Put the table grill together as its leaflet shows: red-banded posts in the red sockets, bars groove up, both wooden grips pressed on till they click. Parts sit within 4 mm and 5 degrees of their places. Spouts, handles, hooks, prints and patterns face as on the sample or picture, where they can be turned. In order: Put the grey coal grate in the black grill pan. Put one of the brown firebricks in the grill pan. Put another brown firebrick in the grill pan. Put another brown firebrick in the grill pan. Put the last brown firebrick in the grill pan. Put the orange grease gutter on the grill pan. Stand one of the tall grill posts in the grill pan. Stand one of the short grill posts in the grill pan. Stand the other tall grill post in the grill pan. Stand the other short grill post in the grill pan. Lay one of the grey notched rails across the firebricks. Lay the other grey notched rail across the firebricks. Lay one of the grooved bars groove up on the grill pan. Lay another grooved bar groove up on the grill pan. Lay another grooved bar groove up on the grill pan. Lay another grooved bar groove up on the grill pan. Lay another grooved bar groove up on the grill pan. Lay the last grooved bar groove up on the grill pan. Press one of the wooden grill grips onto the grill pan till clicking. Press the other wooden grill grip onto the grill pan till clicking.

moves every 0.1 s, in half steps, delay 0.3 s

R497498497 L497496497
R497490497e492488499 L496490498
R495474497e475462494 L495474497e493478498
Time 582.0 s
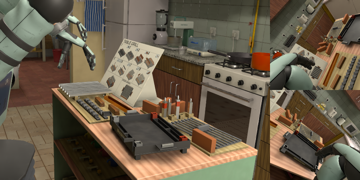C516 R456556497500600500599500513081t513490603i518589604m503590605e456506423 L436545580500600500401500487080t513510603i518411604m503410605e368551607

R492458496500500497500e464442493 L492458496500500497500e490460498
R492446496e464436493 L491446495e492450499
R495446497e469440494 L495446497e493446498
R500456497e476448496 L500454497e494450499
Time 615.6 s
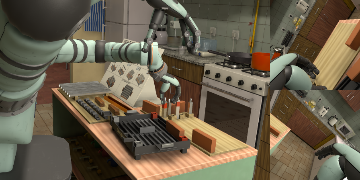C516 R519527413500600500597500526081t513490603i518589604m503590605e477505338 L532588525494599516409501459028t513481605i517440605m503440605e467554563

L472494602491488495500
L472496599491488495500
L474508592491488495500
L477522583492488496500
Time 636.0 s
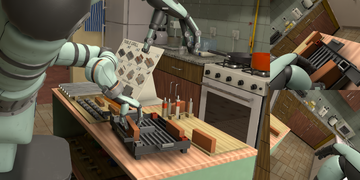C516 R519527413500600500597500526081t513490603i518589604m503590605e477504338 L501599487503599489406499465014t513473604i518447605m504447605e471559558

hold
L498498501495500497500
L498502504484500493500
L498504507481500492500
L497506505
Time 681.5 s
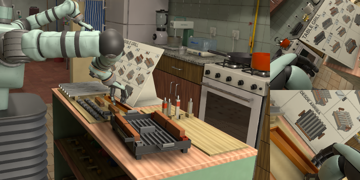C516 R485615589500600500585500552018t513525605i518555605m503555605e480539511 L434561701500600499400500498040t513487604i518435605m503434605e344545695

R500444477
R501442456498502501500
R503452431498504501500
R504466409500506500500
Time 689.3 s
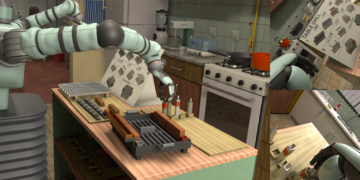C516 R533596550500600500560500420023t512521605i518557605m503558605e479532508 L434561701500600499400500498040t513487604i518435605m503434605e343545695

hold
Rt500505500i500496500m500495500
hold
Rt500505500i500495500m500495500
Rt500505500i500495500m500495500
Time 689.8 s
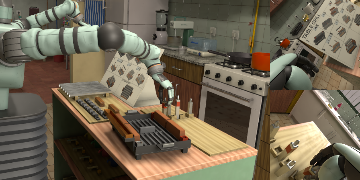C516 R533599550500600500560500420023t512521605i518557605m503558605e480533508 L434561701500600499400500498040t513487604i518435605m503434605e343545695

Rt500505500i500495500m500495500
Rt500505500i500495500m500495500
Rt500502500i500499500m500499500
Rt501506498i500497499m500499499
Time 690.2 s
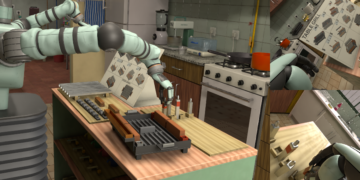C516 R533599550500600500560500420013t513527605i518552605m503552605e480533508 L434561701500600499400500498040t513487604i518435605m503434605e343545695

Rt501511496i500494497m500498498
Rt501513495i500492497m501496498
Rt501511496
Rt501512496i499491497m501495498
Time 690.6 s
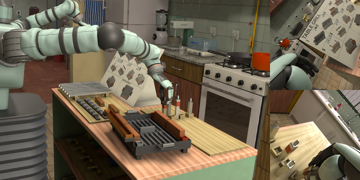C516 R533599550500600500560500420010t513528605i518551606m503550606e480533508 L434561701500600499400500498040t513487604i518435605m503434605e343545695

hold
hold
R499488498
R499472498
R499456493
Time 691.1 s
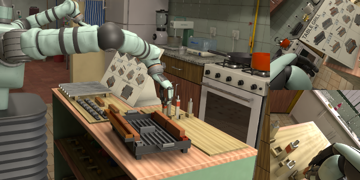C516 R533599550500600500560500420008t513529604i518550605m504550605e480533508 L434561701500600499400500498040t513487604i518435605m503434605e343545695

R499442486500502500500
R501440466500506500500
R508452437499512498500
R514466415499516498500
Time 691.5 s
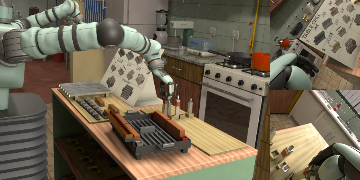C516 R533593550500600500559500420008t513529604i518550605m504550605e479530508 L434561701500600499400500498040t513487604i518435605m503434605e343545695

R517476399499520498500
R516480392497522500500
R516480392497522500500
R515480393497522500500
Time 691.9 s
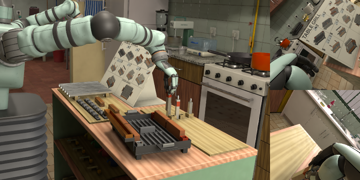C516 R535584535501600500551499414008t513529604i518550605m504550605e476524500 L434561701500600499400500498040t513487604i518435605m503434605e343545695

R515480393497522497500
R516480395497520497500
R517482394497520500500
R515500406497518500500
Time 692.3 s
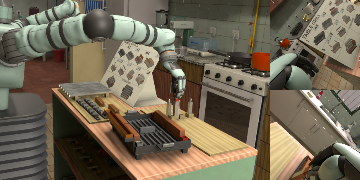C516 R539580512501600498536498407008t513529604i518550605m504550605e473523489 L434561700500600499400500498040t513487604i518435605m503434605e343545695

R509526428497514497500
R505538455499510498500
R501536482
R499522496
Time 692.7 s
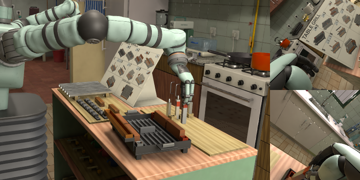C516 R543579490501600497522496403008t513529604i518550605m504550605e470523483 L434561700500600499400500498040t513487604i518435605m503434605e344545695

R497508500
R496498501
hold
hold
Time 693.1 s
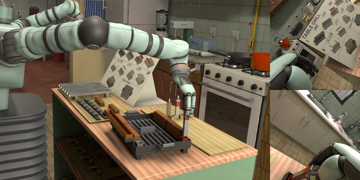C516 R544587486501600496519496402008t513529604i518550605m504550605e470527482 L435561700500600499400500498040t513487604i518435605m503434605e344545695

hold
hold
R498496501
R497496503
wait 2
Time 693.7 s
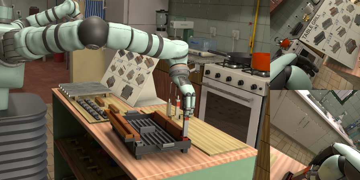C516 R543587486502600496519496402008t513529604i518550605m504550605e470527481 L434561700500600499400500498040t513487604i518435605m503434605e344545695

hold
R499496498500492500500
R499496498503480500500
R497498500504478502500
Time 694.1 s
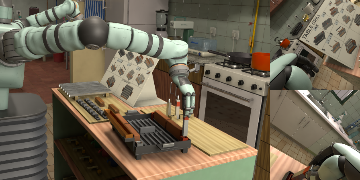C516 R543587487502600496520496402008t513529604i518550605m504550605e470527482 L434561700500600499400500498040t513487604i518435605m503434605e344545695

R496502498503484500500
R497504500503490500500
R497506500
R497506500
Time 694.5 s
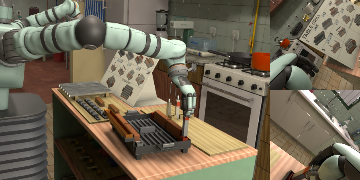C516 R543587487501600498532498405008t513529604i518550605m504550605e469527479 L434561700500600499400500498040t513487604i518435605m503434605e344545695

R499506498
R499506498
R497506500
R497506500
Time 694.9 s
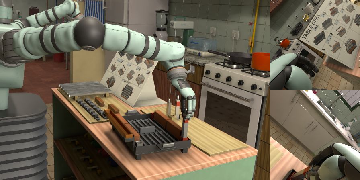C516 R543589487501600499534499406008t513529604i518550605m504550605e468528477 L434561700500600499400500498040t513487604i518435605m503434605e344545695

R497506500
R497506500
R497508500
R497508500
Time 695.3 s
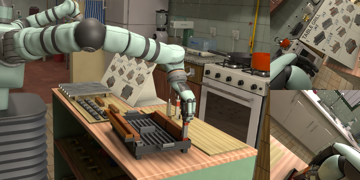C516 R544591487501600499534499406008t513529604i518550605m504550605e469529478 L434561700500600499400500498040t513487604i518435605m503434605e344545695

R497506500
R497506500
R497506500
R497504500
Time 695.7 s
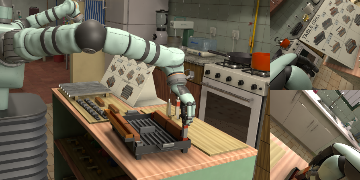C516 R543594487501600499534499406008t513529604i518550605m504550605e469530478 L434561700500600499400500498040t513487604i518435605m503434605e344545695

hold
hold
Rt500509497i500494498m500497499
R499498498t500503499i500498499m500499499
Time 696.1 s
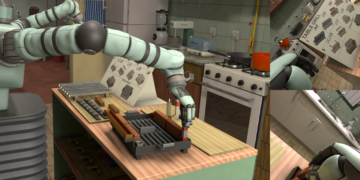C516 R543595487501600499534499406008t513529604i518550605m504550605e469531478 L434561700500600499400500498040t513487604i518435605m503434605e344545695

Rt500499500i500501500m500501500
Rt500499500i500502500m500501500
Rt500498500i500502500m500502500
Rt500498500i500502500m500503500
Rt500496500i500503500m500504500
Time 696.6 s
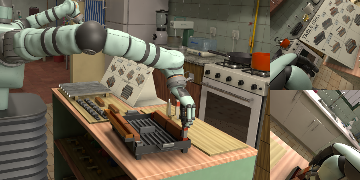C516 R543595487501600499534499406011t513528605i518551605m504551605e469531478 L434561700500600499400500498040t513487604i518435605m503434605e344545695

Rm500503500
hold
hold
R497494500
R497480500
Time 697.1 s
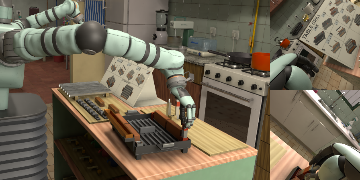C516 R543596487501600499534499406017t513524605i518554605m504555605e469531478 L434561700500600499400500498040t513487604i518435605m503434605e344545695

R497462503
R495444517500498500500
R494438538500496500500t500498500i500502500m500502500
R493458567500496500500
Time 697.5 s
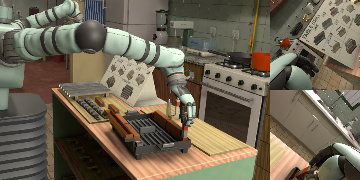C516 R543593487501600499534499406019t513523605i518555605m504555605e469530478 L434561700500600499400500498040t513487604i518435605m503434605e344545695

R490484596500494500500
R490498608500492500500e528508551
R491502610500492500500e528512557
R491504607501492502500e528508567
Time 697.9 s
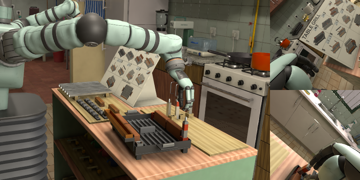C516 R542584498501600499537499407022t512522604i518556605m504557605e469525481 L434561700500600499400500498040t513487604i518435605m503434605e344545695

R490504608501492502500e525504572
R488502607502492499500
R488504607502492499500
R490504606501492502500
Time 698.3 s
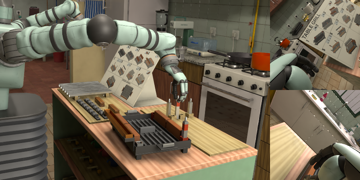C516 R541585522500600499543499410023t512522604i518557605m504557605e475526493 L434561700500600499400500498040t513487604i518435605m503434605e344545695

R491506604501492502500
R491518592502494499500
R491530572502496499500
R494532538
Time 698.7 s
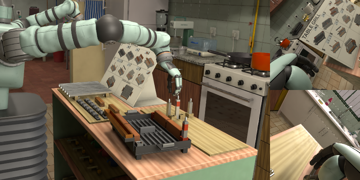C516 R539586546500600499548499412023t512522604i518557605m504557605e479527509 L434561701500600499400500498040t513487604i518435605m503434605e343545695

R499530511
R499518498502498499500
hold
hold
